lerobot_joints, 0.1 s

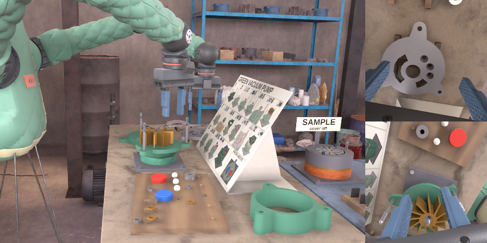R joints -42 125 45 126 109 -73 -67, 607 -282 182, 0 1 -100, -82 -57 0, 43. L joints 113 35 -116 104 -75 74 153, 767 115 121, 0 0 -100, 100 1 0, 102. Torso joints 546. Camera 508 -1324 389, 12 97 -22, 99 -11 3
{"right_j1.pos": -41.9, "right_j2.pos": 124.6, "right_j3.pos": 45.4, "right_j4.pos": 126.3, "right_j5.pos": 109.4, "right_j6.pos": -73.4, "right_j7.pos": -66.7, "right_grip.pos": 39, "left_j1.pos": 113.1, "left_j2.pos": 35.2, "left_j3.pos": -115.8, "left_j4.pos": 104.0, "left_j5.pos": -74.6, "left_j6.pos": 74.4, "left_j7.pos": 152.8, "left_grip.pos": 93, "t1.pos": 545.6}

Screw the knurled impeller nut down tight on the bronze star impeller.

{"right_j1.pos": -43.9, "right_j2.pos": 121.5, "right_j3.pos": 46.4, "right_j4.pos": 123.9, "right_j5.pos": 107.0, "right_j6.pos": -76.1, "right_j7.pos": -87.0, "right_grip.pos": 39, "left_j1.pos": 113.0, "left_j2.pos": 35.3, "left_j3.pos": -115.8, "left_j4.pos": 104.0, "left_j5.pos": -74.7, "left_j6.pos": 74.3, "left_j7.pos": 152.8, "left_grip.pos": 93, "t1.pos": 547.0}
